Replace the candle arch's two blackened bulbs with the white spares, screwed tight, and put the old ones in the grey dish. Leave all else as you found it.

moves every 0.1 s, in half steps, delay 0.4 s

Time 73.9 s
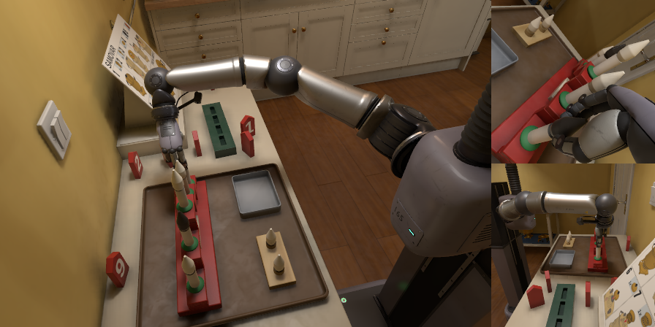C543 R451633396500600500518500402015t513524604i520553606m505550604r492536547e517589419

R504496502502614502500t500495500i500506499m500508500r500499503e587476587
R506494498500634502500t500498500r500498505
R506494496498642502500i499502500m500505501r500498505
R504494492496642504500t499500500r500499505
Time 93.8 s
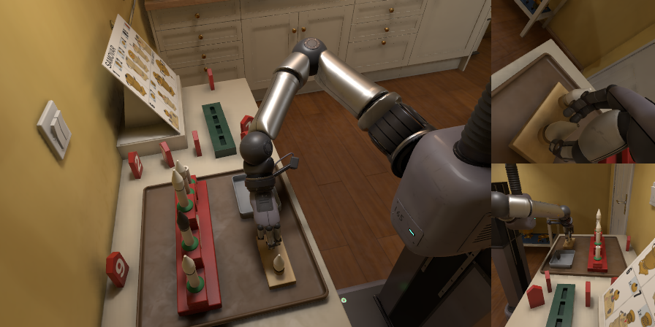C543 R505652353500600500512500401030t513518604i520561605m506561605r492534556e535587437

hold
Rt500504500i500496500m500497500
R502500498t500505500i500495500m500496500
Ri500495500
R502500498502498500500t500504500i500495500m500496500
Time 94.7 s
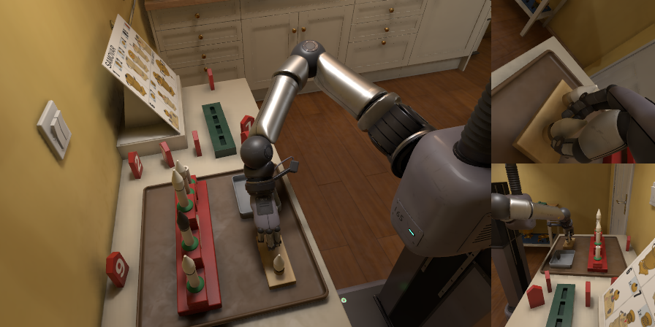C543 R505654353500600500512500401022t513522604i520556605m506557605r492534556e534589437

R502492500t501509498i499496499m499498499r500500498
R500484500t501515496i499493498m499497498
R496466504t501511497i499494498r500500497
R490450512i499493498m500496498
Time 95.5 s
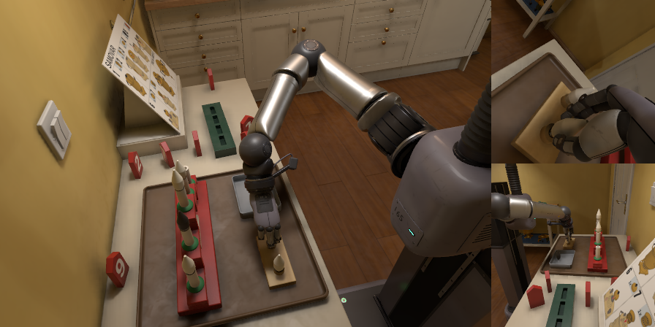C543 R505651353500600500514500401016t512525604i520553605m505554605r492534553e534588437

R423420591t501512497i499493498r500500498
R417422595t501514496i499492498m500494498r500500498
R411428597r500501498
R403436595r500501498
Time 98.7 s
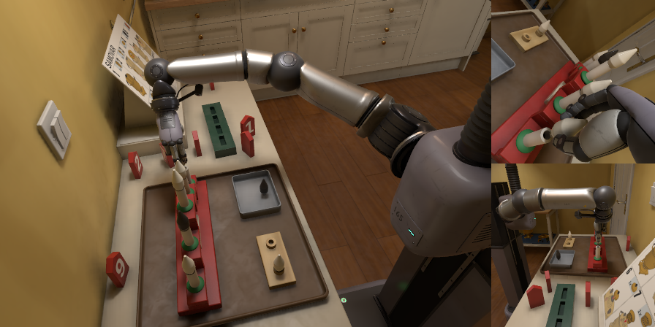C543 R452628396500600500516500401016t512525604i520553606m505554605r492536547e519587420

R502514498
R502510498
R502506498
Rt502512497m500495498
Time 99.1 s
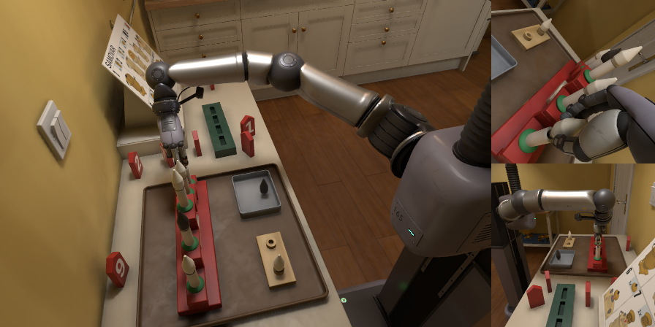C543 R453630396500600500516500401016t512525604i520553606m505554605r492536547e519588421

Rt502513496
Rt502514496m500494498
hold
hold
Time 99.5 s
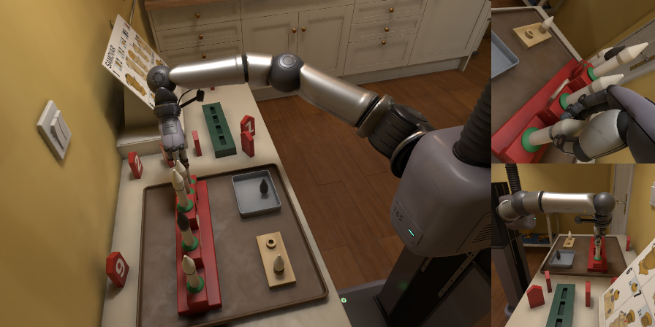C543 R453632396500600500516500401016t512525604i520552606m505553605r492536547e519588421

R502502498500512500500
R502502498500524500500
R502502500500548500500e538496548
R502502500502568500500
R504502502502596500500
R504504502502620500500
R504504500500636502500e587482571
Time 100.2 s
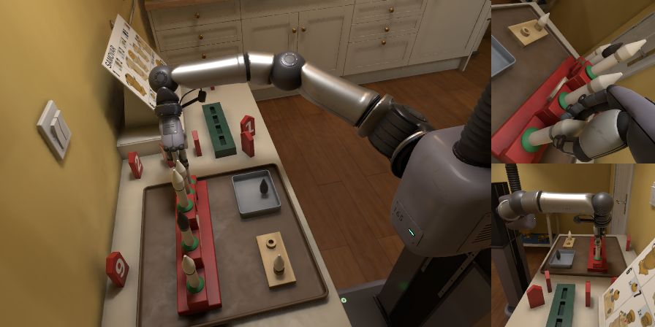C543 R453632396500600500510500400016t512524604i520552605m505553605r492536547e520588422

R504504498498642502500
R504504496496640504500i498491497m500493497
R504504496496638504500
R504504496498634504500
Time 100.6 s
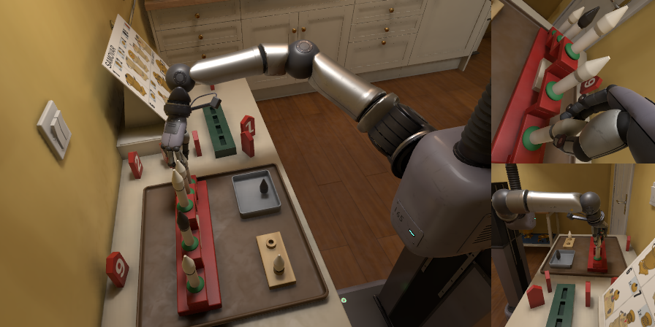C543 R453632397501600502462502408016t512525604i520553606m505554605r492536547e529586432

R504502498498634502500
R504502498500636502500
R502502500500640502500t505512496
R502502500502644502500
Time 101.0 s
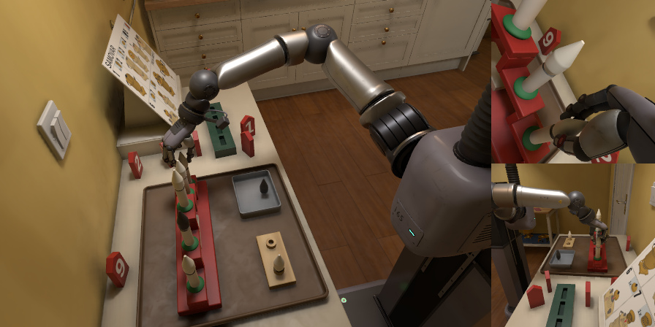C543 R453632396501600501410501457015t511526604i520552605m505554605r492536547e540579437

R502502500502646504500
R502502498502648504500
R502502498502648502500
R502502498502642502500e431534395
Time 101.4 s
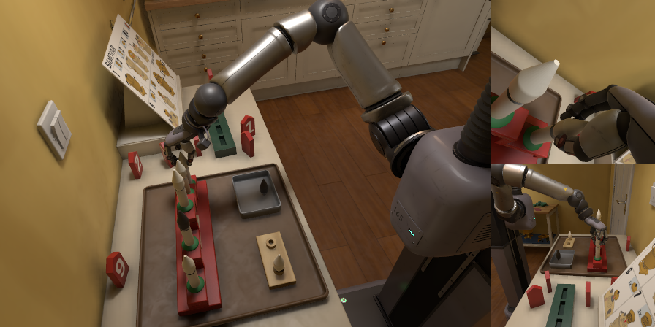C543 R453632396502600500403501526016t511526604i520553605m505555605r492536547e539561422

R502502498502634500500t500513496m500495498
R502502496502616500500
R502502498500594500500
R504502498500566500500
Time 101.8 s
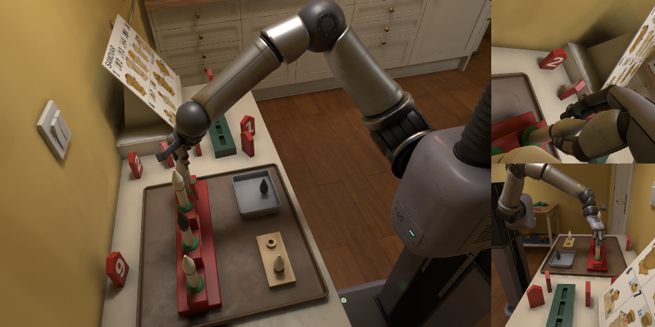C543 R452632396500600500449500586016t514525604i520552605m505553604r492536547e531555400

R504502498
hold
hold
hold
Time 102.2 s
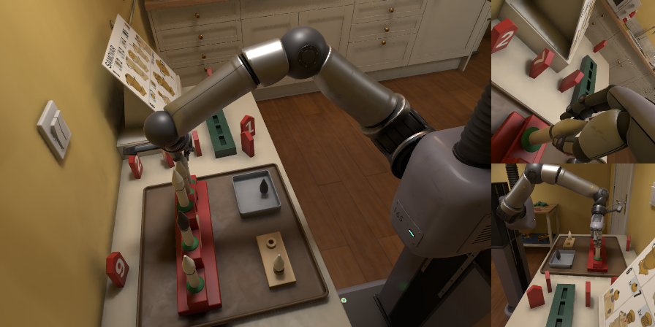C543 R452632396500600500506500600016t512524604i520552605m505553604r492536547e522563389

hold
R502498498500500500500
hold
hold
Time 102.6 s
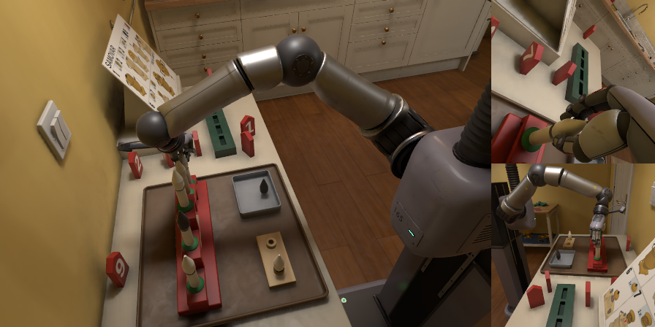C543 R452632396500600500517500599016t512524604i520552605m505553604r492536547e520565387

hold
R504500498500494500500t502511497i499494498m500496499
R504502496500484500500t501504499i499498499m500498499
R504502496500464500500t500499500i500501500m500501500
R504502496500440500500t499498500i500502500m500502500
R504500496500410500500t499497500i500503500m500503500e548452542
R504498496500382500500t499496500i500503500m500504500
R504494496500364500500t500496500i500506500m500505500r500499503e569452589
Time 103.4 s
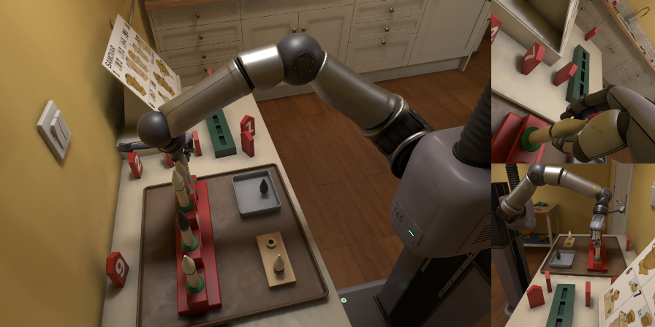C543 R452632396500600500513500599017t513524604i520553605m505554604r492536547e520565387

R506494496500354500500m500503501r500498505
R506494496500352500500i500503500m500502501r500498507e567490627
R506496496500352500500
R504496498500354500500r500500503
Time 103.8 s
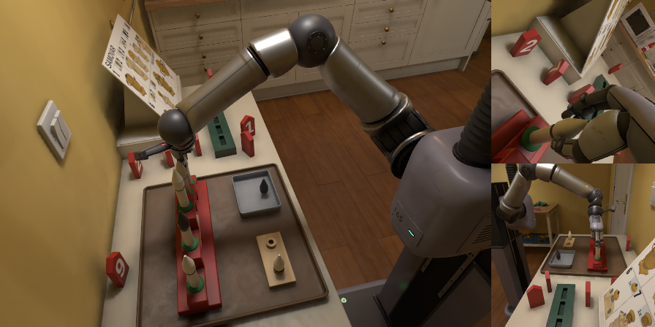C543 R452633396500600500467500594024t512520604i520557605m505557604r492536547e526559392

R502496498500358502500r500500502e539586656
R500496498500362502500e525620652
R500496500500366502500
R500498504500368502500
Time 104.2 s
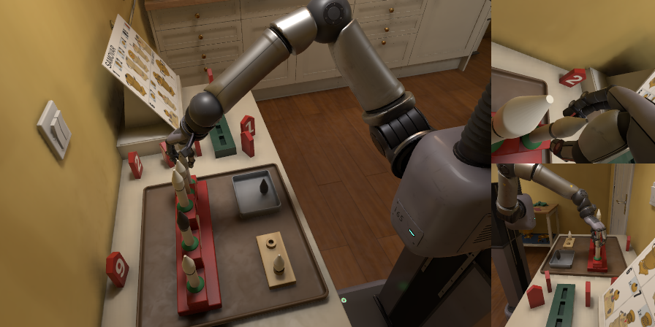C543 R453632396501600500410501544029t512519604i520561605m505560605r492533554e536555409

R500498506500366502500
R500498504498362502500
R500498502498358502500
R498498500496356502500
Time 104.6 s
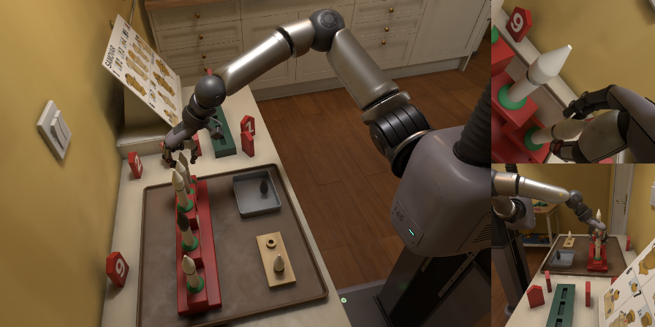C543 R453632396502600500404502473030t512518604i520561605m505560605r492533555e541569432

R498496496496364502500
R500496492496378502500
R502498490496404502500
R502498492496430502500
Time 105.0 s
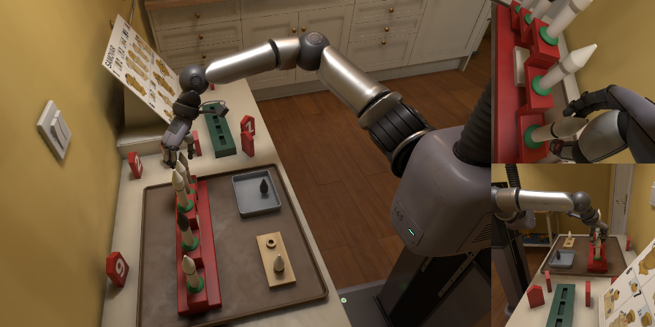C543 R453632397502600502444503417030t512518604i520561605m505560605r492533555e536583436

R502498496498458502500
hold
hold
hold
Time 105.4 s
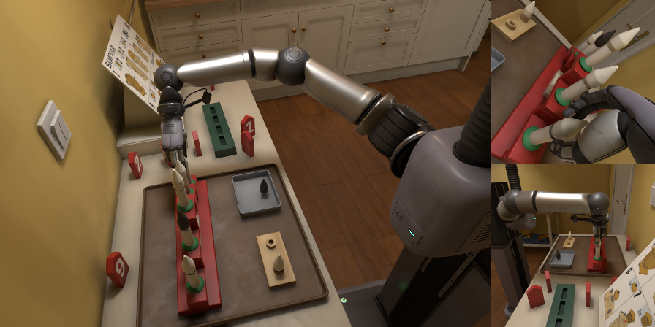C543 R453632397501600501503501400030t512518604i520561605m505560605r492533555e523587426

hold
hold
Rt500504500i500495500m500495500
R502498498500502500500
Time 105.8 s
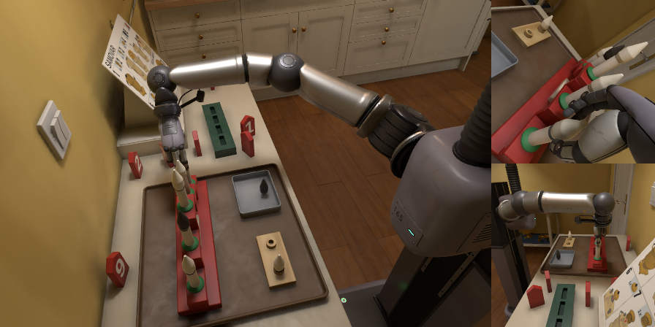C543 R453632396500600500516500401030t512518604i520561605m505560605r492533555e519588421

Rt500504500i500495500m500495500
R502498498500504500500t500504500i500494500m500495500
R502500498500510500500i500494500m500495500
R502502498500518500500t500499500i500494500m500495500
R502504500500536500500t500502499i499498499m500498499
R502504502502556500500t501509498i499497499m500497498r500500499e544496552
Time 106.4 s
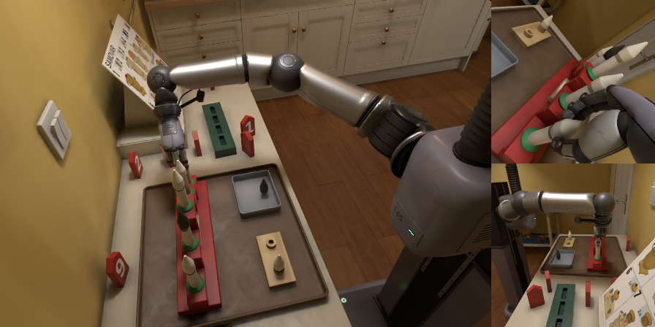C543 R453632396500600500516500401022t512522604i520556605m505556605r492533555e519588421

R502504504502582500500t502515496i499496498m500495497r500500497
R504502504500606500500t502515496i499494498m500493497
R504502502500626500500t502513497i498493498
R504502500500638502500t502511497i498492497r500500498
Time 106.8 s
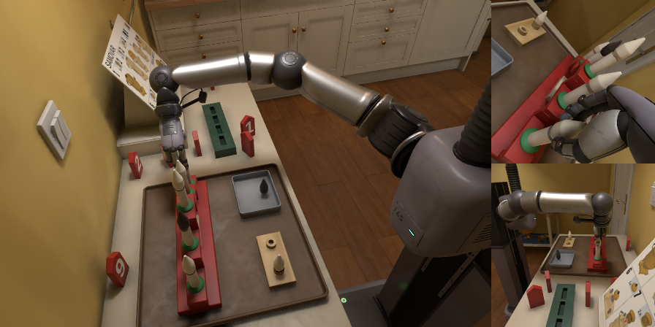C543 R453632396500600500508500400018t512521604i521551606m505552606r492533555e521588423

R506502498498642502500m499491497r500500498
R504502496498640504500r500500498
R506502496498636504500e535376442
R506502498498636504500m500492497r500500498
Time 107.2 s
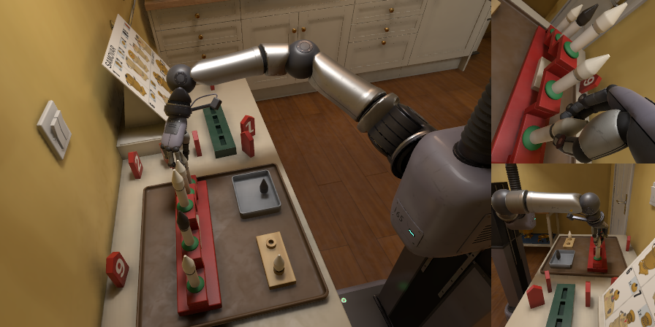C543 R453633397501600502460502408016t512525604i521553606m506554605r492533553e531586434

R506500500500640502500
R506500500500644502500e484376320
R506500500500648502500i499493498r500501498
R504502500502650504500e455456330
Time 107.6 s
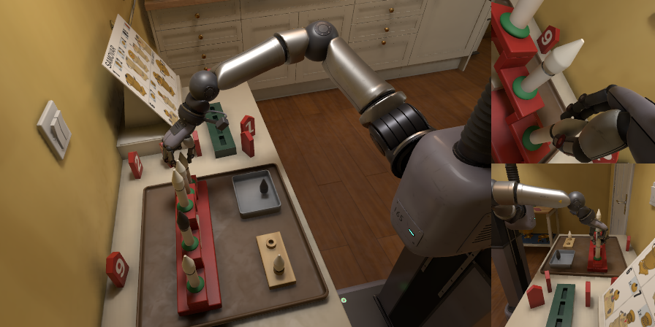C543 R453633396501600501409502459016t512525604i520552605m505553605r492534550e540575435

R502502498502652504500
R502502496504652502500
R502502496504648500500i498492498r500501500e431542395
R504502496502640500500
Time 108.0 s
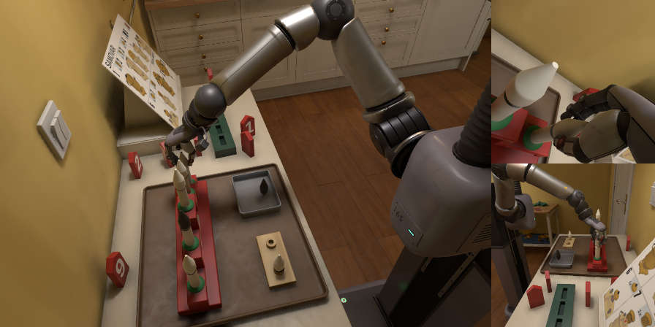C543 R453633396502600500405502530016t512525604i520553605m505554605r492534549e539554411

R504502496502620500500
R504502496500594500500
R504502496500564500500
R504500496500536500500
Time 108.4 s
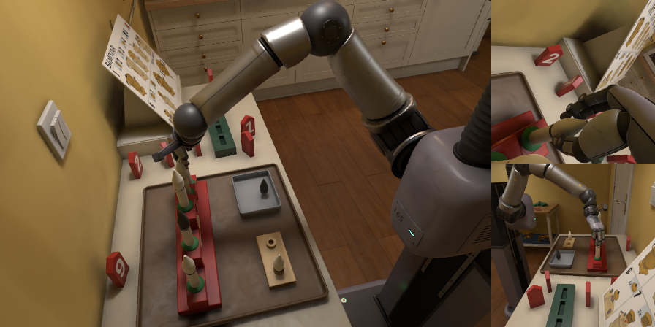C543 R453633397500600500455500589016t514524604i520553605m505552605r492535547e530554390

Rt500513497i499493498m500494498r500501499
hold
R504500496500502498500
hold
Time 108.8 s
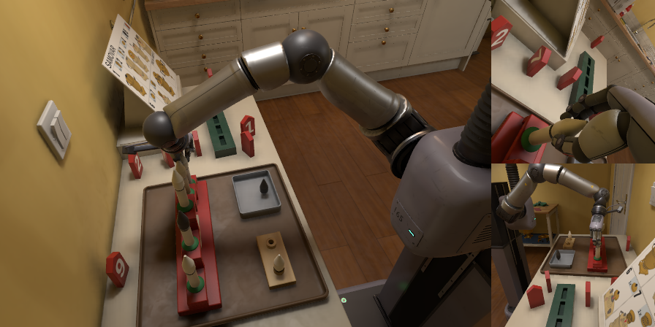C543 R453633397500600500509500600016t513524604i520552605m505552605r492535547e522562382

hold
R502498498500500500500
hold
hold
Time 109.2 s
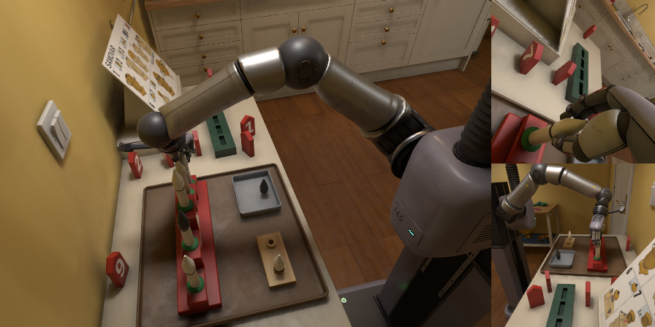C543 R453633396500600500517500599016t513524604i520552605m505552605r492536547e521564382

hold
hold
R502498498
Rt499512496
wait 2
R504500498500494500500t500508498i499495499m500496498
R504502496500484500500t500502500i500499500m500499500
R504502496500462500500t500499500i500501500m500501500
R504502496500440500500t500498500i500502500m500503500
R504500496500408500500t500497500i500503500m500504500e550448532
